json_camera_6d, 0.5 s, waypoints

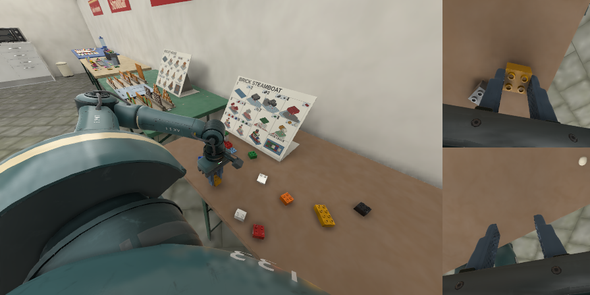R 461 387 120, 0 76 64, 42 58 -69, 48. L -22 117 553, -1 76 65, -72 45 -53, 31. Base. Head 47 40. Camera 1257, 0 -77 -64
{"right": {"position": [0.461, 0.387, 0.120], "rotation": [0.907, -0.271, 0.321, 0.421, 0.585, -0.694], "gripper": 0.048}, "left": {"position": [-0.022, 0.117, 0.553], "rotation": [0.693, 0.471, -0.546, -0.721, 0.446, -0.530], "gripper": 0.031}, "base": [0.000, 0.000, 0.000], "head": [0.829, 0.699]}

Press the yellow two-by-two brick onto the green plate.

{"right": {"position": [0.461, 0.387, 0.120], "rotation": [0.907, -0.271, 0.321, 0.420, 0.585, -0.694], "gripper": 0.048}, "left": {"position": [-0.007, -0.044, 0.622], "rotation": [0.602, 0.516, -0.609, -0.799, 0.385, -0.463], "gripper": 0.020}, "base": [0.000, 0.000, 0.000], "head": [0.829, 0.699]}
